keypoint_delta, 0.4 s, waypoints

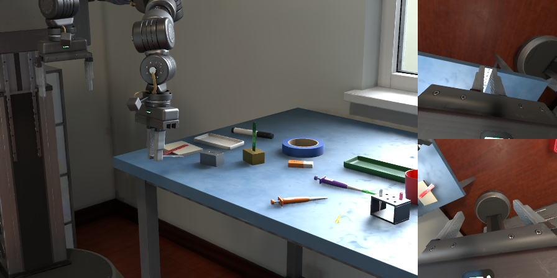R -361 331 1565, 0 100 0, -85 0 -53, 110. L -138 478 1469, -7 99 -8, -67 1 74, 14. Camera 533, -1 29 96, 100 2 0

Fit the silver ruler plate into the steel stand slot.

R500500501500499499500499499 L569462550440466418424467440
